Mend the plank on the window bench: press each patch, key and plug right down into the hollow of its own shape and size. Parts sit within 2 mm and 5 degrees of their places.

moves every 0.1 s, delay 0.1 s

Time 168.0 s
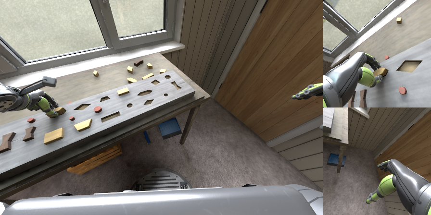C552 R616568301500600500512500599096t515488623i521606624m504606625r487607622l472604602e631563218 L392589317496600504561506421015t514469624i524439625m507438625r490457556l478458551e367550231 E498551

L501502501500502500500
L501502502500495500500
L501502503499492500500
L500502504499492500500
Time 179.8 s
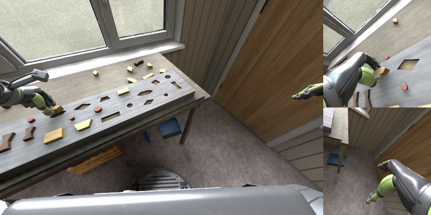C552 R616568301500600500512500599096t515488623i521606624m504606625r487607622l472604602e632563218 L392586316500600500557500418016t515469624i524438625m506438625r490458556l478458551e367550231 E498551

hold
L499503501500499500500
L499506501501498500500
L499508501
L499508501
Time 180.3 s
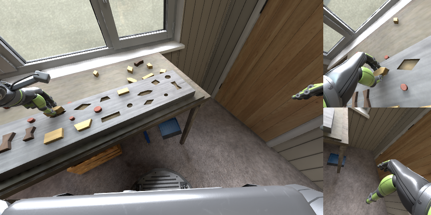C552 R616568301500600500512500599096t515488623i521606624m504606625r487607622l472604602e632563218 L392587316500600500558500419016t515469624i524438625m506438625r490458556l478458551e367550231 E498551

L500508501
L500507501
L500509501
L499511500
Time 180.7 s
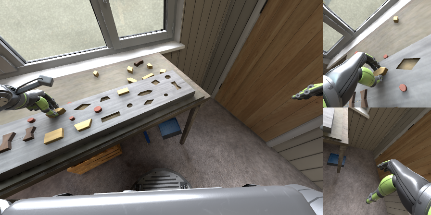C552 R616568301500600500512500599096t515488623i521606624m504606625r487607622l472604602e631563218 L392590317500600501559501419015t515469624i524438625m506438625r490458556l478458551e367549230 E498551

L499509500
hold
hold
L499505500t502485495i499508497m500508497
L499503500t500501500i500501500m500501500
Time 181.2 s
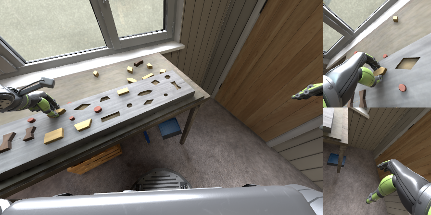C552 R616568301499600500512500599096t515488623i521606624m504606625r487607622l472604602e631563219 L392591317500600501559501419015t515468624i524438625m506438625r490458556l478458551e367549230 E498551

L499502500t500502500i500498500m500498500
L500499500t500504500i500496500m500496500
L500493500i500496500m500496500
L500487500
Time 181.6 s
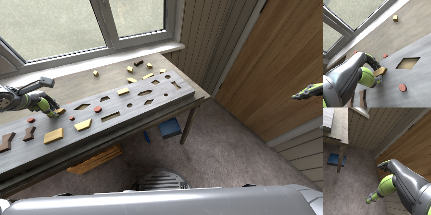C552 R616568301500600500512500599096t515488623i521606624m504606625r487607622l472604602e632563218 L392591316500600500559500419021t515471624i524436625m506435625r490458556l478458551e367549230 E498551

L501486498499500499500i500498500r500501502l500501501
L504490496498500498500r501503503l500500503
L506495494496500496500r500501506l500501503
L507500492496501496500r500501504l501503504
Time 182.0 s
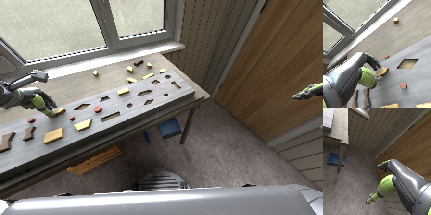C552 R616568301500600500512500599096t515488623i521606624m504606625r487607622l472604602e632563218 L393586315501600499559498419025t515473624i524433625m506433625r490459558l478459552e367549230 E498551

L504505495497501497500r500500503l501502505
L501509499499500499500r500500502
L499511501r500500502
L499516501r500500502l500500502
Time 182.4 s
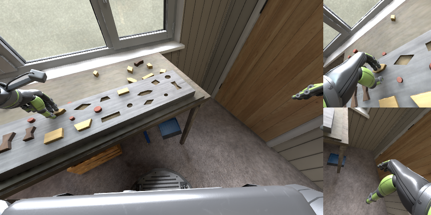C552 R616568301500600500512500599096t515488623i521606624m504606625r487607622l472604602e632563218 L395587313505600496558494419025t515473624i524433625m506434625r490460563l479461558e367549229 E498551

L500519500i500498501m500497502r500500502
L500519500m500496502r500500502
L500519499i500496502
Li500494503m500493503
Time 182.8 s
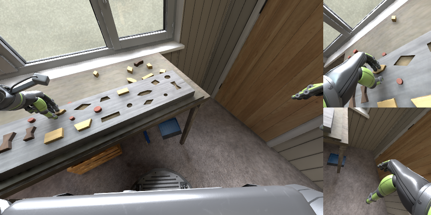C552 R616568301499600500512500599096t515488623i521606624m504606625r487607622l472604602e631563219 L394588314504600499558497419022t515473624i523436624m506437623r490460565l478461560e366549229 E498551

Li501493503m501492504
Li501492503m501491504
L501515498t500507500i501484502m501484503
L501502498t500508501i501480503m501479503
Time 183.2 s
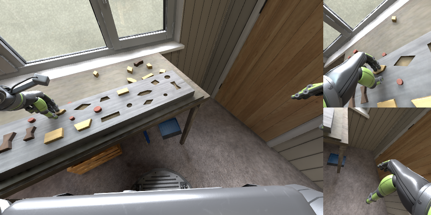C552 R615568301499600500512500599096t515488623i521606624m504606625r487607622l472604602e631563219 L394588314504600499558497419021t515473624i523437624m506437624r490460566l478461560e366549229 E498551

L497487500i501478502m501478503
L483478505500499502500i501483500m500484501
L470476508503498505500i500502499m500502499
L457484510503496504500i500508500m499509499e500499493
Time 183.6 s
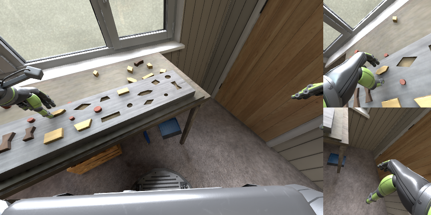C552 R616568301500600500512500599096t515488623i521606624m504606625r487607622l472604602e632563218 L392583313504600497559495419051t515481625i524415626m507414627r490460566l478461560e367549229 E498551

L447494514502495502500i500509500m500510499e500501495
L441499516501495501500
L440501516500495500500
L441502516500495500500
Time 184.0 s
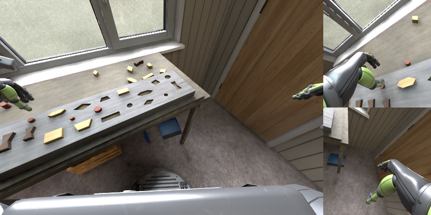C552 R616568301500600500512500599096t515488623i521606624m504606625r487607622l472604602e632563218 L370579319500600500564500423043t515481625i524424626m507424625r490460566l478461560e367549228 E498551

L441501517500495501500
L440500517500495501500
L441501517500495501500
L443502516501495501500
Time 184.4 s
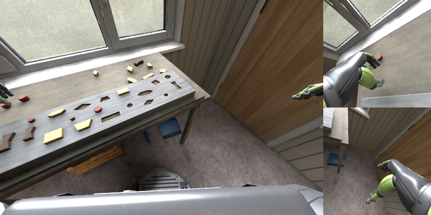C552 R616568301500600500512500599096t515488623i521606624m504606625r487607622l472604602e632563218 L343579326500600499569499428042t515481625i524424626m507424625r490460566l478461560e367551235 E498551

L447505515501495501500
L455510514500496501500
L464515511500497501500
L478516508500498501500
